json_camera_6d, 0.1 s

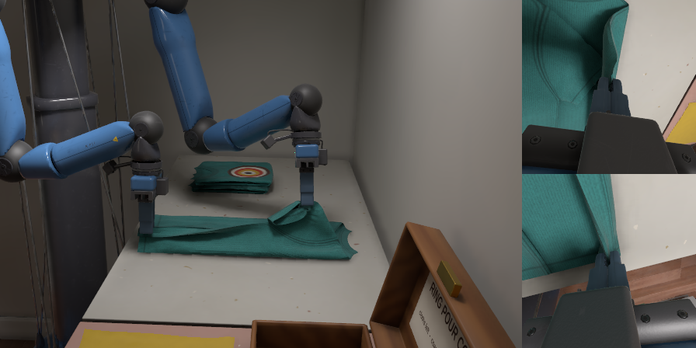R -256 120 1263, -3 98 18, -3 18 -98, 5. L 103 58 1262, 2 100 1, -3 1 -100, 4. Base. Camera 580, 2 -95 -32
{"right": {"position": [-0.256, 0.120, 1.263], "rotation": [0.999, 0.035, -0.029, -0.035, 0.180, -0.983], "gripper": 0.005}, "left": {"position": [0.103, 0.058, 1.262], "rotation": [0.999, -0.016, -0.034, -0.034, 0.010, -0.999], "gripper": 0.004}, "base": [0.000, 0.000, 0.000]}

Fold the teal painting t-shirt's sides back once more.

{"right": {"position": [-0.256, 0.121, 1.273], "rotation": [0.999, 0.030, -0.031, -0.035, 0.155, -0.987], "gripper": 0.007}, "left": {"position": [0.104, 0.065, 1.291], "rotation": [0.999, -0.021, -0.024, -0.025, -0.043, -0.999], "gripper": 0.000}, "base": [0.000, 0.000, 0.000]}
